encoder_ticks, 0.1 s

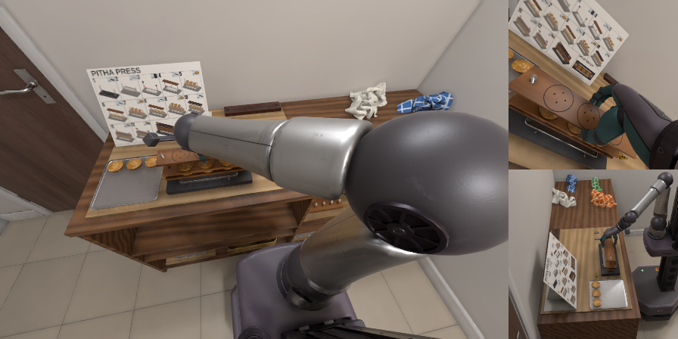R joints -46 2 -7 112 -43 38 68, 454 233 155, 12 3 -99, 99 0 12, 55, tips 15 10 124, 23 80 126, 6 80 125, -10 42 56, -22 42 51. Torso joints 541. Base. Camera 15 142 599, 60 -11 -79, -17 -98 0
1520,2067,1968,3318,1559,2478,2821,55,15,10,124,23,80,126,6,80,125,-10,42,56,-22,42,51,541,0,0,2048

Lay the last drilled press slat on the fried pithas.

1520,2068,1968,3319,1558,2478,2822,40,15,33,121,23,68,124,6,68,123,-11,43,56,-22,42,51,541,0,0,2048
